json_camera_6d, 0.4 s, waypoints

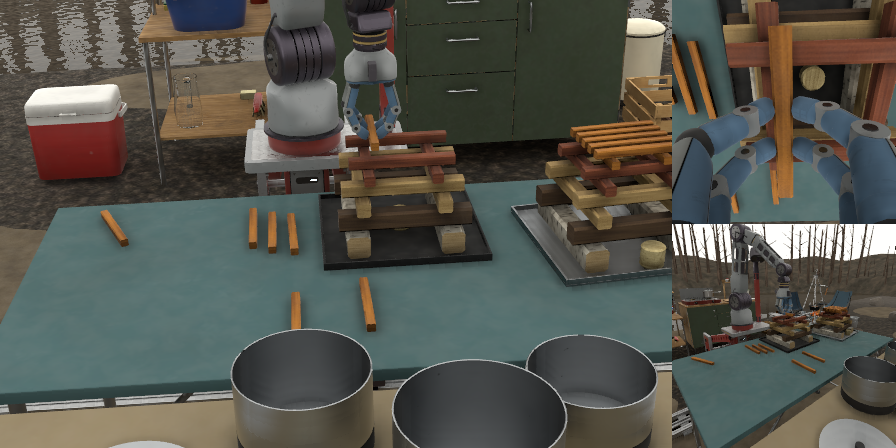R 65 -175 1736, 4 90 44, 100 -5 2, 10, tips 18 -13 146, 18 13 146, -18 13 146, -18 -13 146. Base. Camera 820, -4 -90 -44
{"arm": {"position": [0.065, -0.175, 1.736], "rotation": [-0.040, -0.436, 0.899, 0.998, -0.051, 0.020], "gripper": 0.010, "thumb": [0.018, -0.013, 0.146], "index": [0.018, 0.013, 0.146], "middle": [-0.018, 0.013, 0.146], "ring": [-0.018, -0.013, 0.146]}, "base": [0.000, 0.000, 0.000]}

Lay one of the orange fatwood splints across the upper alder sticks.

{"arm": {"position": [0.067, -0.173, 1.736], "rotation": [-0.038, -0.441, 0.897, 0.998, -0.055, 0.016], "gripper": 0.000, "thumb": [0.018, -0.004, 0.142], "index": [0.018, -0.003, 0.139], "middle": [-0.018, -0.003, 0.139], "ring": [-0.018, 0.002, 0.139]}, "base": [0.000, 0.001, 0.000]}
